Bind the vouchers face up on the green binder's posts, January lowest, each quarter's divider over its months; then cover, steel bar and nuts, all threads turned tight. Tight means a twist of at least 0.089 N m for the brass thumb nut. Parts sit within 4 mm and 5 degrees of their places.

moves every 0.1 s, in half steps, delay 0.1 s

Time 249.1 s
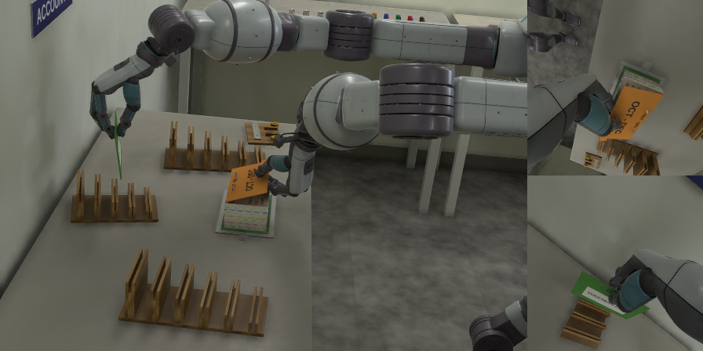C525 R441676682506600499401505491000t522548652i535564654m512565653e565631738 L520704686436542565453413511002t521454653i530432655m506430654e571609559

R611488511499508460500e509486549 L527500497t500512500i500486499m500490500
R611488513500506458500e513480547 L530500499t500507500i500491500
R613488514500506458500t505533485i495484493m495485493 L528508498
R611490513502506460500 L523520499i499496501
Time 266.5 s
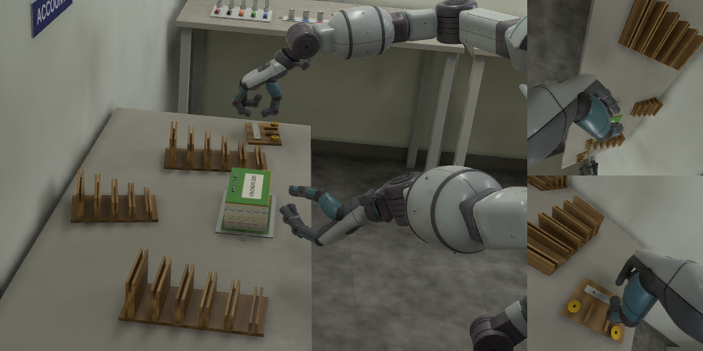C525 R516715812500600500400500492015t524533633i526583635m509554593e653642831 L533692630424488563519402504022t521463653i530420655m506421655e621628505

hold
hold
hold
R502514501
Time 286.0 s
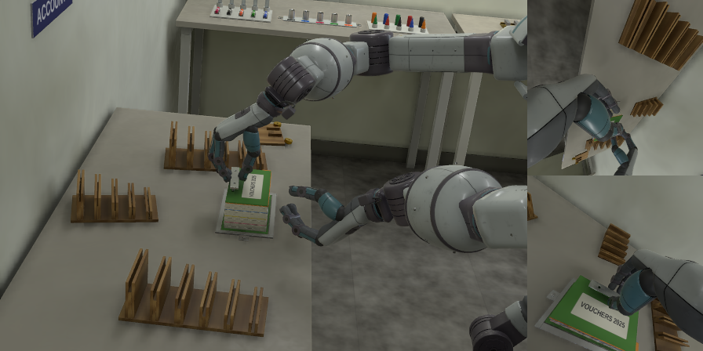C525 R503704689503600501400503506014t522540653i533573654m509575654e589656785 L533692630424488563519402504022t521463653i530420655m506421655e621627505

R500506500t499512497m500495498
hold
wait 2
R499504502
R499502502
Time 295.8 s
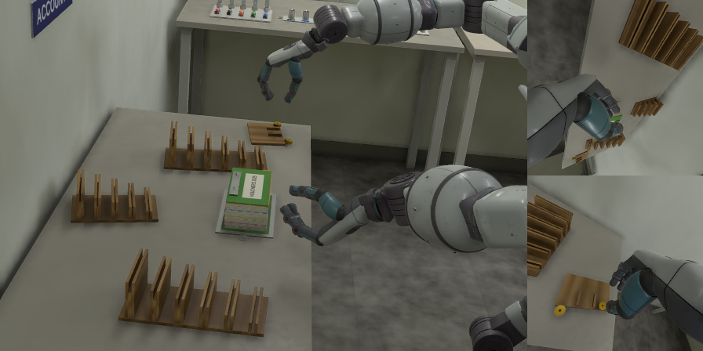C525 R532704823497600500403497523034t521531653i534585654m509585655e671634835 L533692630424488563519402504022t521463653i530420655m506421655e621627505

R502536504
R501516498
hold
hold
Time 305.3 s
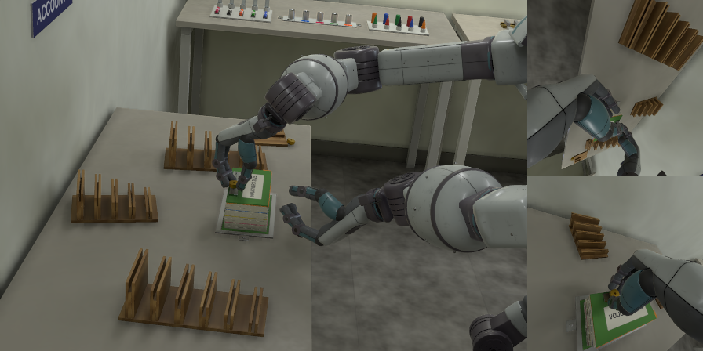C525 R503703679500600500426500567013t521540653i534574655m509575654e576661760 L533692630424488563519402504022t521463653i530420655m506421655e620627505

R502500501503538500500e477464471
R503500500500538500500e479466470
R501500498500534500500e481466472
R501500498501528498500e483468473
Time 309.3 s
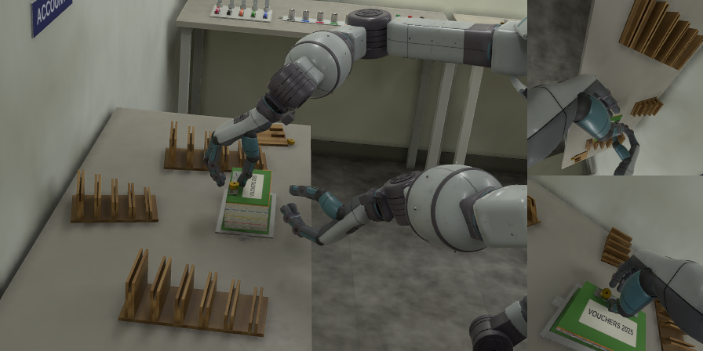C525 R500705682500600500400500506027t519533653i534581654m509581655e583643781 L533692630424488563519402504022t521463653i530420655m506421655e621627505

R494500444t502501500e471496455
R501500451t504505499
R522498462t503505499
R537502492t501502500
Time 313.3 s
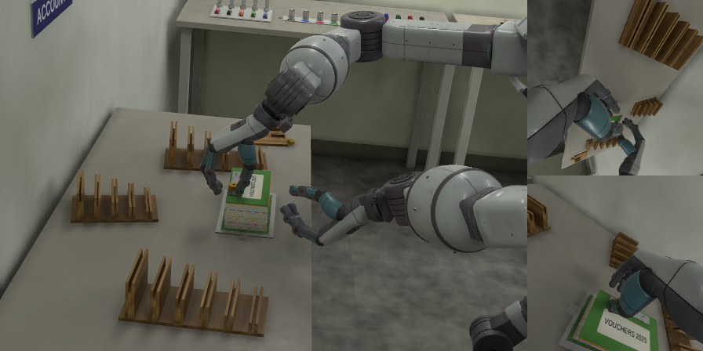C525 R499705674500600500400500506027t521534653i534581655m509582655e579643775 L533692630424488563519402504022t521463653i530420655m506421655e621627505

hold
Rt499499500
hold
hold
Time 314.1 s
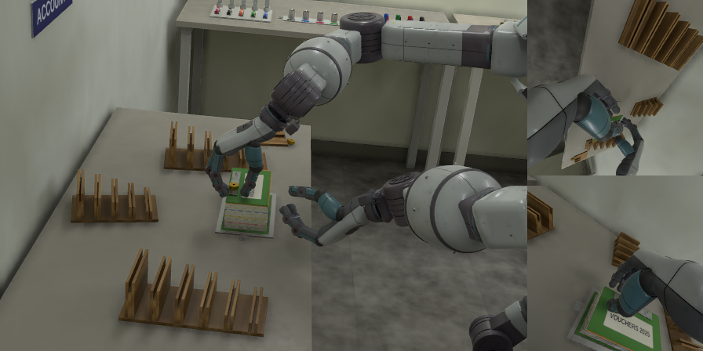C525 R504705673500600500400500506027t521535653i534581655m509583655e580644776 L533692630424488563519402504022t521463653i530420655m506421655e621627505

R504500574e535490557
R504502574m499495498e536492556
R485500546m500496499e517498524
R464500509m500499500e493496490
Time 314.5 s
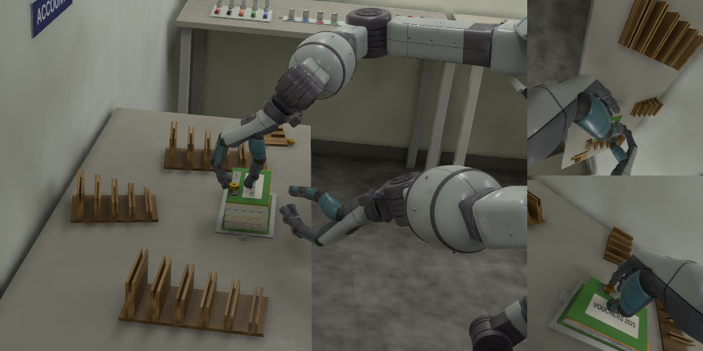C525 R504705686500600500400500506027t521535653i534582655m509581654e586642785 L533692630424488563519402504022t521463653i530420655m506421655e620627505

R468500469
R487502449
R496500443
R495498445t505503500
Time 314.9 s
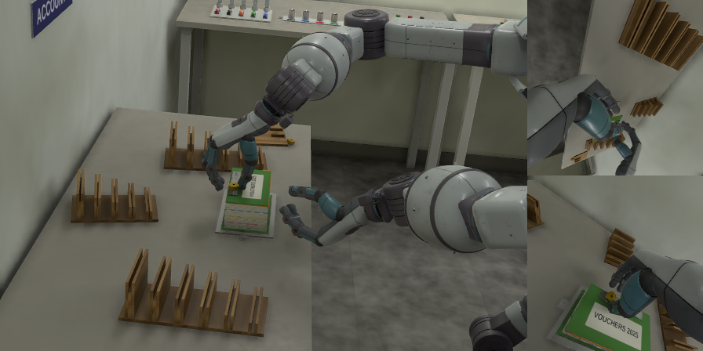C525 R500705680501600500400501506030t516531654i534581655m509581654e582642780 L533692630424488563519402504022t521463653i530420655m506421655e620627505

R512498457t505506499e484502474
R533502475e496498495
R532500513t500501500e514496525
R517498552e527496544
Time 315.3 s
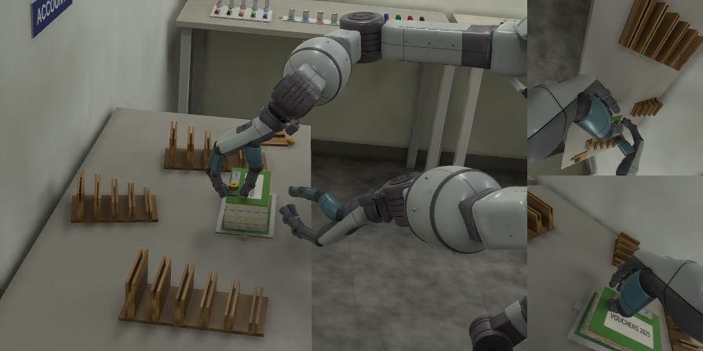C525 R504705673500600500400500506025t522536653i534581655m509582655e580643776 L533692630424488563519402504022t521463653i530420655m506421655e621627505

R505498575t499499500e537496558
R504502577e538496557
R485502546m500497499e517500524
R464500509e494498491
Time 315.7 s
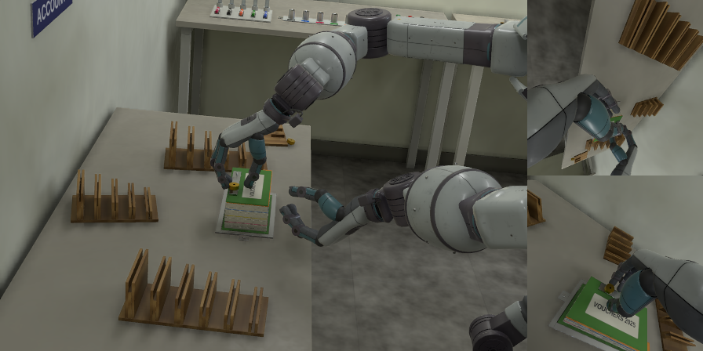C525 R504705686500600500400500506027t521535653i534582655m509581655e586642785 L533691630424488563519402504022t521463653i530420655m506421655e620627505

R469500471e476500465
R486500451e474500461
R496500443e473504459
R496498443t505502500e474504457
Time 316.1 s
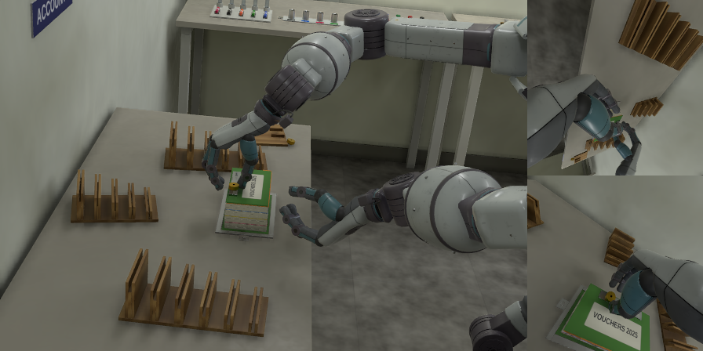C525 R500705678500600500400500506031t517530653i534581655m509581654e581643778 L533692630424488563519402504022t521463653i530420655m506421655e620627505

R511498454t506506500e482502470
R531500473e498504496
R532502513t500501500e514500525
R516498553e529498548
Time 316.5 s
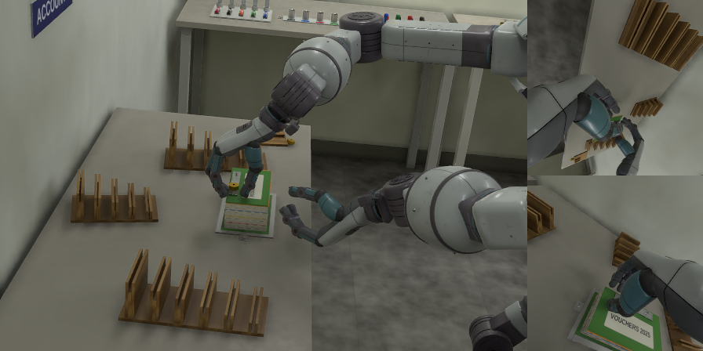C525 R504705673500600500400500506025t522535653i534581655m509581654e580643776 L533692630424488563519402504022t521463653i530420655m506421655e621627505

R507498576e537494558
R504502577e538496557
R485502546m499497499e517496524
R465502507500498500500e496498495
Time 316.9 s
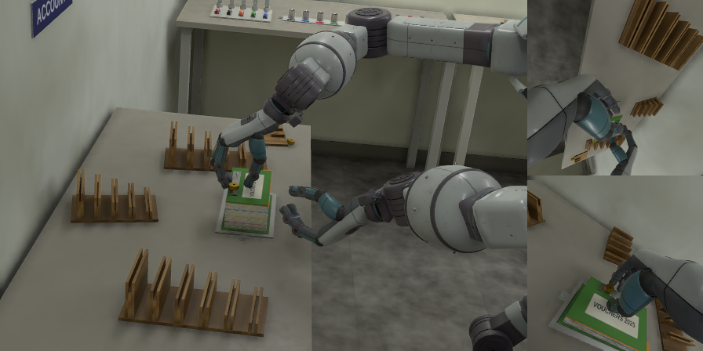C525 R504705686500600500400500506026t521535653i534582655m509581654e586642785 L533692630424488563519402504022t521463653i530420655m506421655e620627505

R469500468500484500500m500501500
R489502450500470500500m500501500
R501498444500462500500
R505498445499460502500t505502500
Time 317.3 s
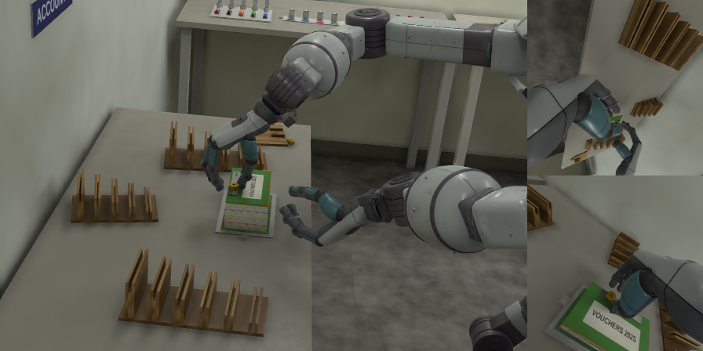C525 R501705678500600500401500489031t517530654i534581655m509582654e583642781 L533692630424488563519402504022t521463653i530420655m506421655e620627505

R506498475499464502500t506505499e504494508
R511502513500470500500e519490531
R508500533498482499500t500501500
R505500528
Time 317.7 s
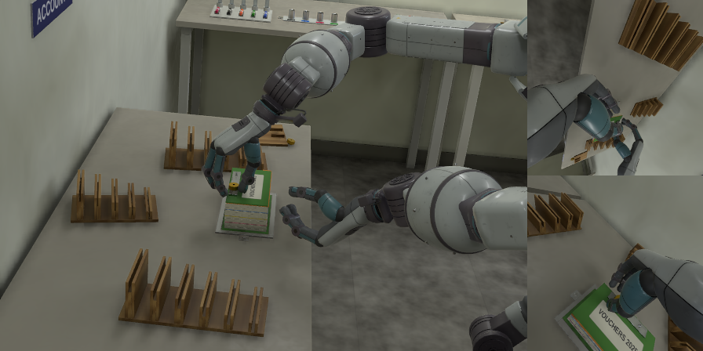C525 R502705677500600501405500469026t523535653i534581655m509582654e585641784 L533692630424488563519402504022t521463653i530420655m506421655e621627505

R499500514
hold
hold
hold
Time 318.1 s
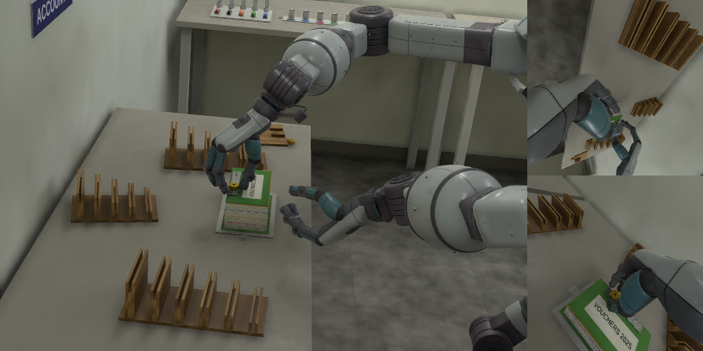C525 R502705679500600500405500469026t521535653i534581655m509582654e586641785 L533692630424488563519402504022t521463653i530420655m506421655e621627505

hold
Ri500496500m500497500
Ri500495500m500495500
R500502500500502500500i500495500
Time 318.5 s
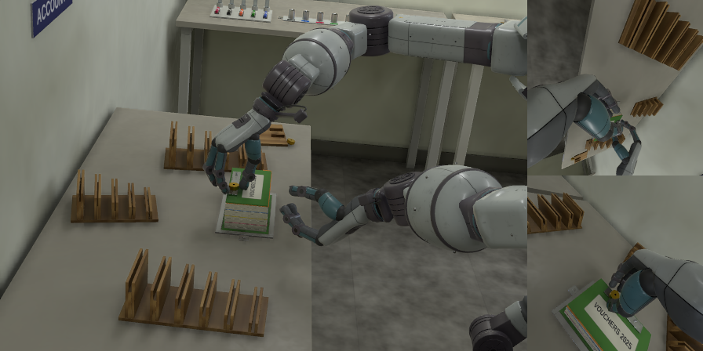C525 R502705679500600500405500469024t521535653i534578655m509579654e586641785 L533692630424488563519402504022t521463653i530420655m506421655e621627505

R500500500500504500500i500495500m500495500
R500500500500506500500i500495500m500495500
R500500500500508500500i500494500m500495500
R500500500500516500500i500494500m500495500
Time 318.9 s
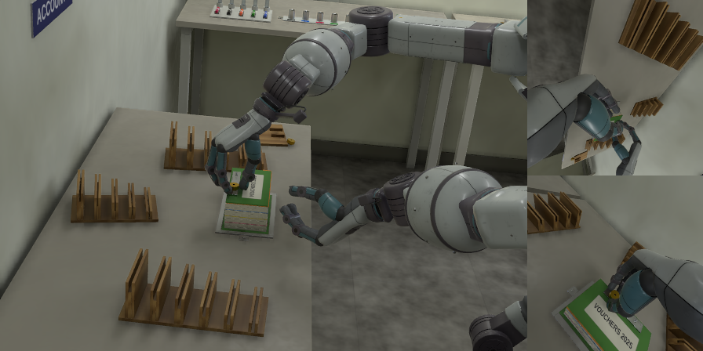C525 R502705679500600500404500472018t521534653i534573655m509574655e586642785 L533692630424488563519402504022t521463653i530420655m506421655e621627505

R500500500500524500500i500494500m501500500
R501502498502530501500t500507499i499497499m500497499
R503502500502534501500t502520495i498493497m499492496e487500481
R502502501501552498500t503530490i497489494m498486493
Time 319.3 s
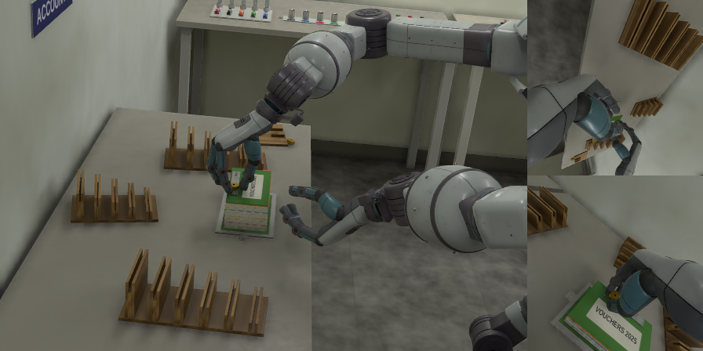C525 R502705679500600500400500491014t521537653i534569655m509573655e584643782 L533692630424488563519402504022t521463653i530420655m506421655e621627505

R500502503501568498500t504531489i497487494m499484492
R500500500503570500500t504527491m499484493e466508444
R500500500503558500500t506529490i497486495m499483492
R500500500503534500500t506530489
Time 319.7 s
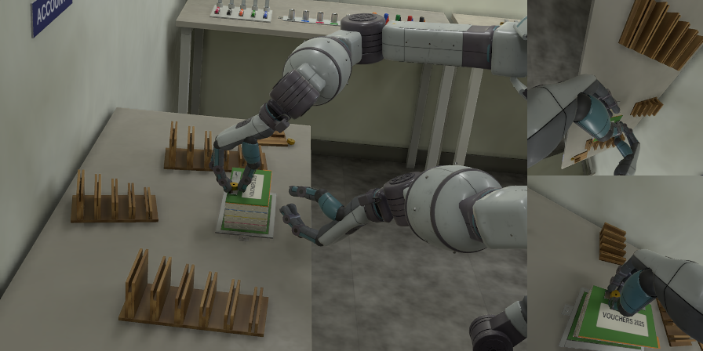C525 R502705679500600500406500534011t518539653i534567654m509574655e579644773 L533692630424488563519402504022t521463653i530420655m506421655e621627505

Rt508530489i497488495m499481490
R503500502500504500500t510530489i497490496m499480490
hold
hold
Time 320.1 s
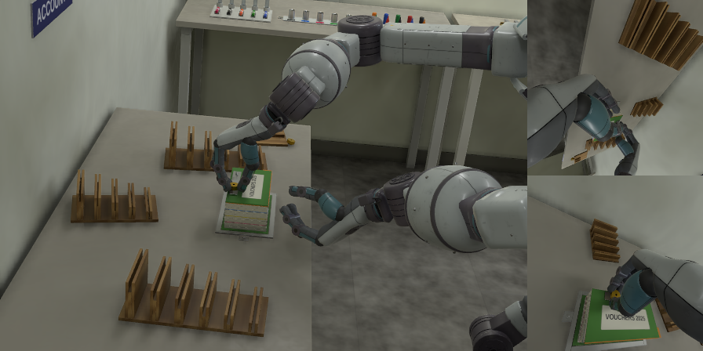C525 R502705679499600500408499539011t517539652i534567654m511574655e578645772 L533692630424488563519402504022t521463653i530420655m506421655e621627505

hold
R500500500501500498500t505516496i499494498m498489496
R498500499501498498500t500499500i500499500m500499500
R497500498500494497500i500501500m500501500
R497502498498490499500
R500502497500480500500t501500500i500502500m500501500
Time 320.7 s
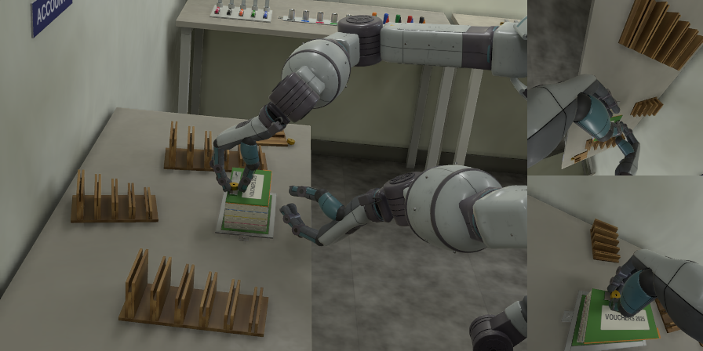C525 R502705679500600500407500537015t516536653i534568654m511576656e578645772 L533692630424488563519402504022t521463653i530420655m506421655e620627505

R501500498500468500500i500502500m500501500e513490527
R501500498498440499500t501496500i500506500m500505500
R501500498498418499500t503493500i500513500m499509499e536486560
R502500501497416500500t504493500m499507499
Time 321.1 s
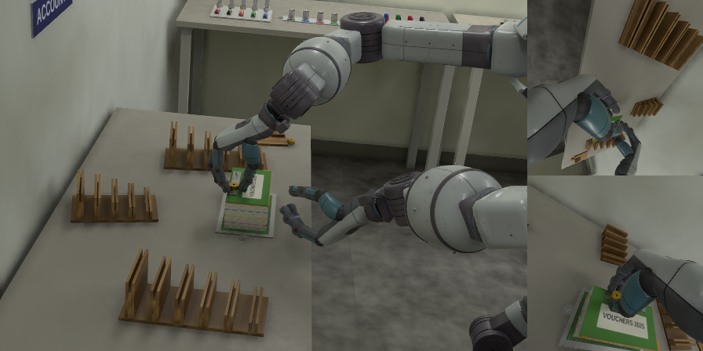C525 R502705678500600501400500508021t517534653i534572654m511579656e582643779 L533692630424488563519402504022t521463653i530420655m506421655e621627505

R502498501497432500500t503497500m499503499
R502500501497460500500t502501500
Rt501503500m499499500
Rt501503500i500501500
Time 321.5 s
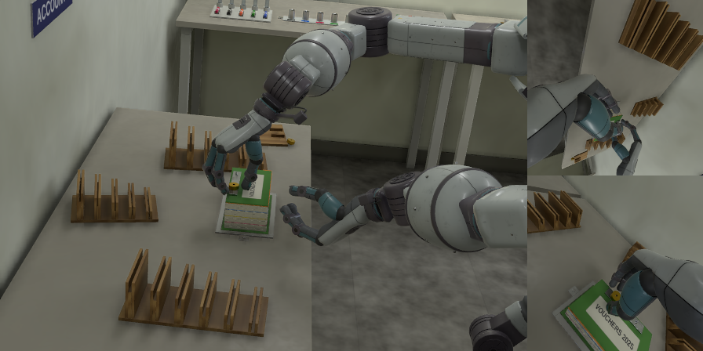C525 R502705678500600501405500468032t521530653i534582654m510584655e586642785 L533692630424488563519402504022t521463653i530420655m506421655e621627505

Rm500499500
hold
Rt500502500i500497500m500496500
Rt500504500i500496500m500495500
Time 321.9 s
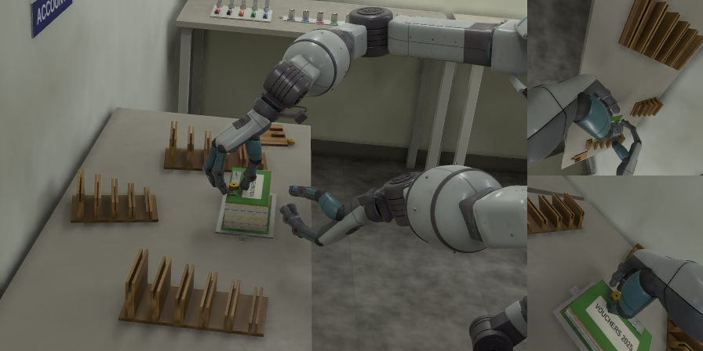C525 R502705678500600500405500468029t521533653i534582654m509582655e586642785 L533692630424488563519402504022t521463653i530420655m506421655e621627505

R500500500500502500500i500496500m500495500e498494499
R500500500500504500500t500503500i500496500m500495500e498494499
R498500499500504500500t500498500i500496500m500495500
R498500499500506500500i500496500m500495500
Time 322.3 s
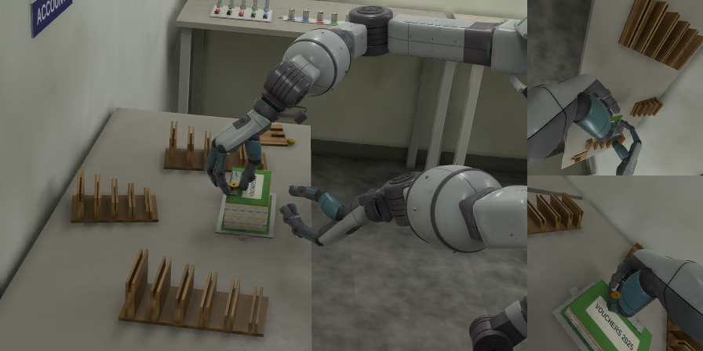C525 R502705678500600500405500470021t522535653i534577654m509576655e585641785 L533692630424488563519402504022t521463653i530420655m506421655e621627505

R498500499500512500500i500496500m500494500
R500500500500522500500i500495500m500500499
R500500500500528500500i500495500m500501499
R500500500500530500500i500495500
